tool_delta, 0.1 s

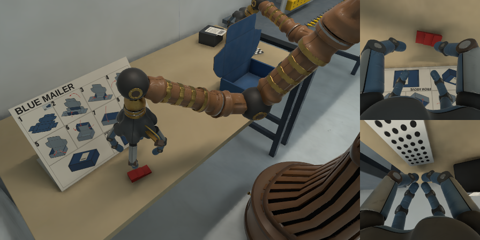R 331 700 1605, -30 77 57, -88 -45 14, 16, tips 0 -18 179, 18 0 179, 0 17 179, -18 0 179. L -146 663 579, -8 99 9, -4 8 -100, 95, tips 0 58 179, 57 0 179, 0 -57 179, -57 0 179. Base. Camera 748, -1 68 74, 100 1 0

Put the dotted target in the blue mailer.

R499495480513508510519t500489500i511500500m500512500r488500500 L500500500500500500499t500500499i500500500m500500500r500500500 B500500500
